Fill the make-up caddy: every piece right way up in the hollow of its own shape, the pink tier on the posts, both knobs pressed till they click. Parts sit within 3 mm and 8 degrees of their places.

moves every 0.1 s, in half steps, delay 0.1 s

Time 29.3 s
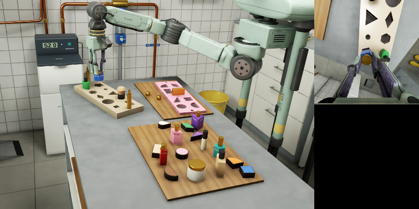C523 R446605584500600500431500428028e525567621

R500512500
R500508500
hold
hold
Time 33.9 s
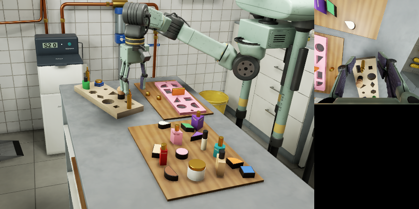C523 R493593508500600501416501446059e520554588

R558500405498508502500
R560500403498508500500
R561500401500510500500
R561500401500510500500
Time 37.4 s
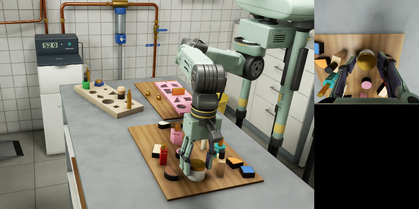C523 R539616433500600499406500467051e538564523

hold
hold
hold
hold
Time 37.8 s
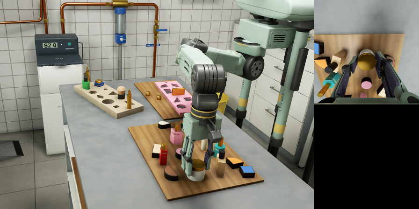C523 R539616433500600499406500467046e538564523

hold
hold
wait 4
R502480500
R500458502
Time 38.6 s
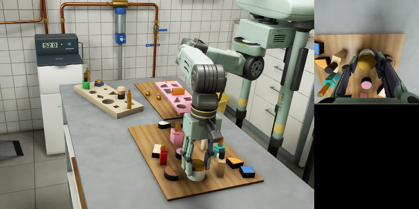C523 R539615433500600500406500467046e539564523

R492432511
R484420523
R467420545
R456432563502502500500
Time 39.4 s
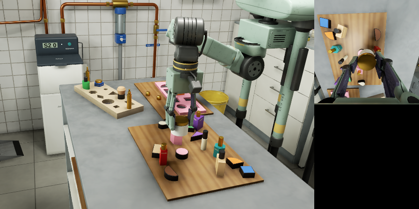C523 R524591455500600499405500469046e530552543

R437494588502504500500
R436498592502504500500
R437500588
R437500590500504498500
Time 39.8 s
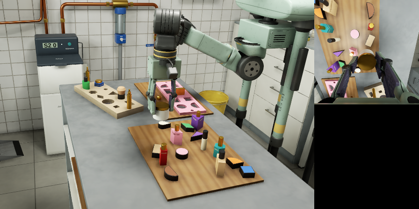C523 R511590474499600499404499472046e524551561

R437500588500504498500
R437500588502504500500
R435498590502504500500
R437500590
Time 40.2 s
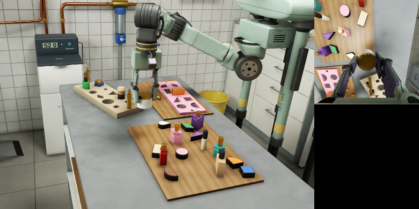C523 R497590493500600500403500475046e521551577

R437500590500504500500
R437500590500504500500
R437500590502504500500
R437500588502504500500
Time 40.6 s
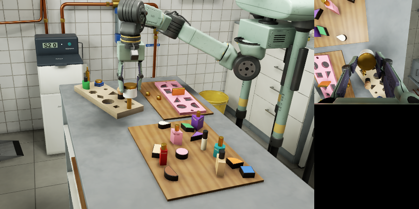C523 R484590512500600499403500477046e521553591

R435502588502504500500
R437506588500504500500
R437516588
R442530583500504500500
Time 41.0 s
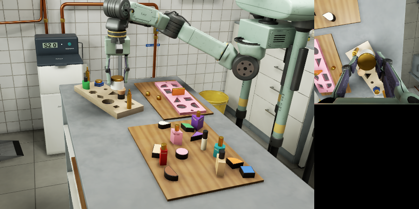C523 R471592531501600499402500479046e522555601

R453550567
R467566547
R481566525
R495552507
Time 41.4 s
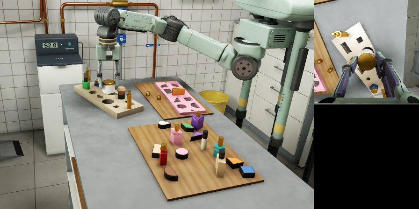C523 R463604541501600500402501481046e521562608

R500536500
R502522500
R500512500
R500506500
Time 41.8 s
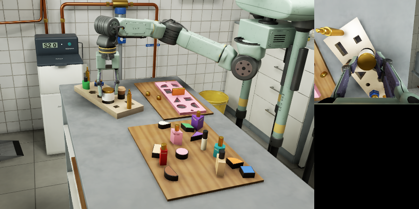C523 R463610541500600500402500481046e521564609

hold
R500500500
R500500500
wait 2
R500502500
R498506498
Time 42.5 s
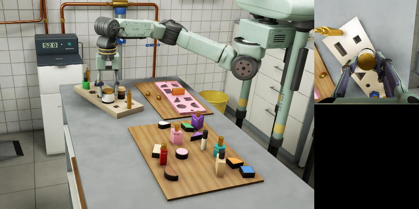C523 R463610541500600500402500481046e521565609

R498508500
R500508500
R500510500
R500510500
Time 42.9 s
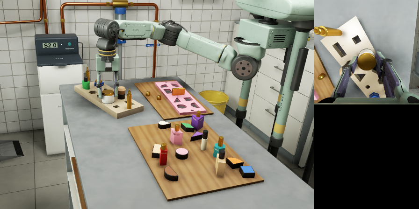C523 R463612541500600500402500481046e521566609

R500510500
R500508500
R500510500
R500510500
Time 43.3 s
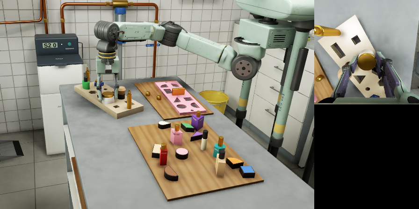C523 R463614541500600500402500481046e521567609

R500510500
R500508500
hold
hold
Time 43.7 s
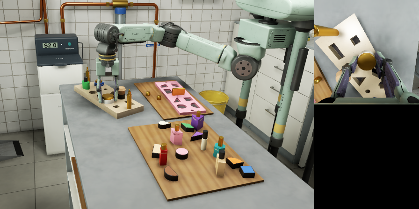C523 R463616541500600500402500481046e520567610

R500502500500500500510
R500502500500500500507
R500500500
hold
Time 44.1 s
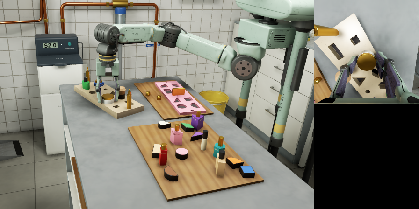C523 R463616541500600500402500481053e521567610

hold
hold
R500478500
R502454498
R508428491
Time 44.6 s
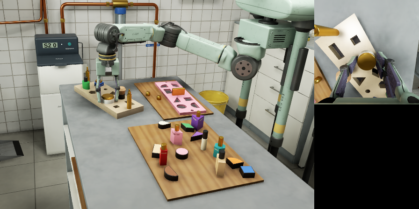C523 R463613541500600500402500481053e521565609

R518418481
R540424460
R560440440502498500470
R573464426
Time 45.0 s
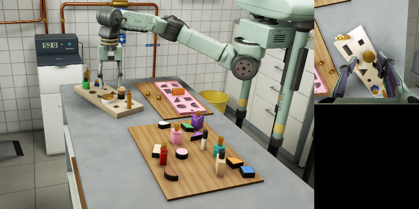C523 R469597535500600499402500481053e522557604

R577482423
R580494419
R579498421500498500500
R580500419
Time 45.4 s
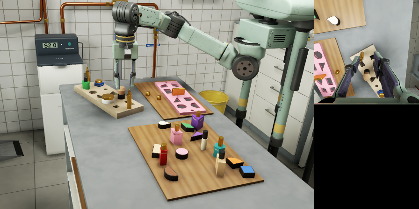C523 R485594519500600501402500480029e522554597

R580500417498498498500
R578500421498498498500
R580502419
R580504419500498500500
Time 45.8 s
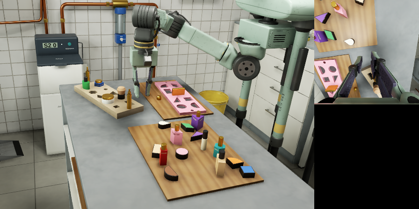C523 R502594501500600500402500478023e521551586

R580506419
R578510421498498500500
R575514424
R562520438
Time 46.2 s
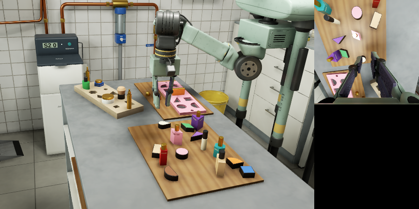C523 R519595484500600500403500477023e522550572

R547524452e495528450
R527526472
R512526488
R502516498
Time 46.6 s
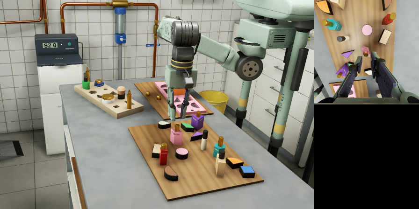C523 R527600476500600500403500477023e521555565

hold
hold
hold
R500518500
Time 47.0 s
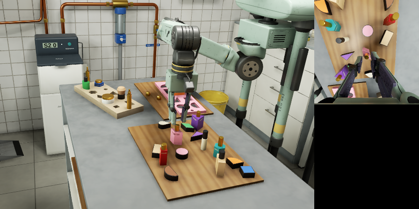C523 R527602476500600500403500477023e521555565

R500536500
R498538502
R498530500500498500500
R500516500
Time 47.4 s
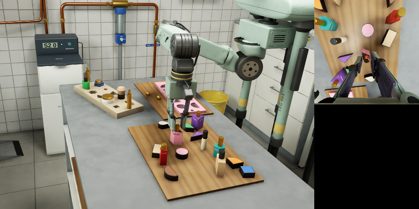C523 R527609476500600500403500477023e520558565

hold
hold
R500500500500500500477
R500500500
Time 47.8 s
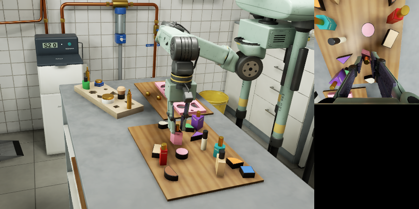C523 R527609476500600500403500476022e520558565

hold
hold
hold
hold
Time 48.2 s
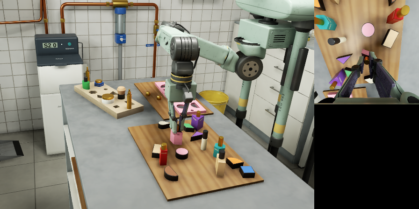C523 R527609476500600500403500476012e520558565

hold
hold
hold
hold
R500478500
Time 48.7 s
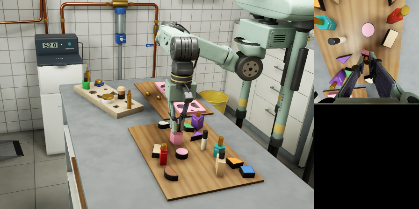C523 R527609476500600500403500476011e520558565

R497454504
R490428510
R478414522500502500500
R460414540
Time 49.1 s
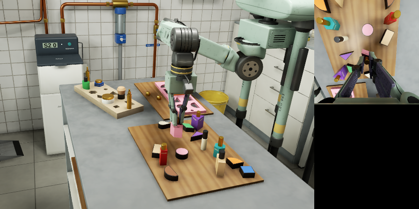C523 R526599477500600500403500476011e522553567

R445424557502504500500
R432446571502506500500
R425462578500508500500
R420478581500508500500
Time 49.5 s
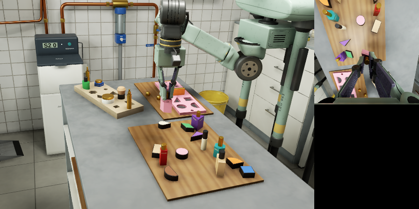C523 R514584490500600500402500480011e523549578

R420488581502508500500
R420494581502508500500
R420498583500508500500
R422500581500508500500
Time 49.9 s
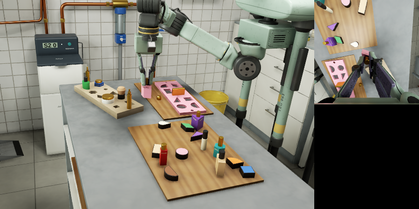C523 R497582507500600500401500485011e522550590

R422500581502508500500
R420500581502508502500
R418502583502508502500
R418508583500508500500
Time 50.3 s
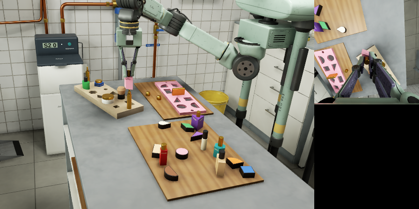C523 R480582524500600500400500491011e523552598

R422514581500508500500
R422524581502510502500
R425534578502508502500
R435550565
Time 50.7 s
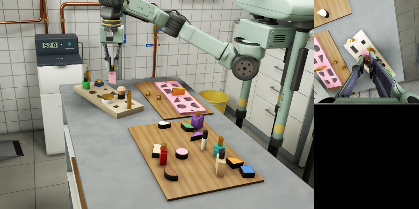C523 R464585542500600500400500498011e522555603

R445564555500502500500
R465566536
R480560519500502502500
R493540505
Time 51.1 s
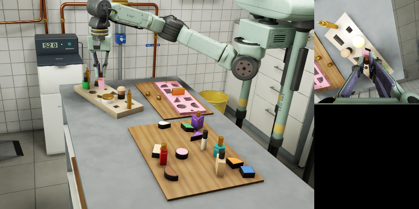C523 R454598552501600500400501499011e521562607

R498526502
R500514500
R500508500
hold
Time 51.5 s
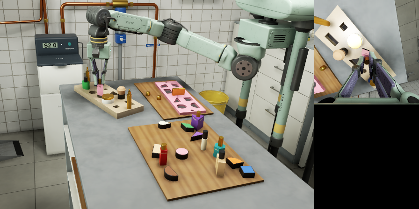C523 R453603552500600500400500500011e521564608

hold
hold
R500502498
R502504498
R502508500
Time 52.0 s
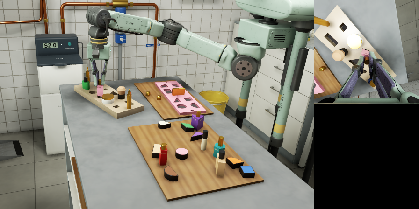C523 R453604552500600500400500500011e521564608

R500508500500502500500
R500510500
R500510500
R500510500
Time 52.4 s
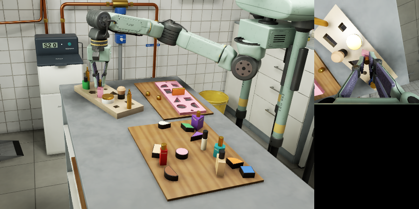C523 R453606552500600500400500500011e521565609

R500510500
R500510500
R500510500
R500510500
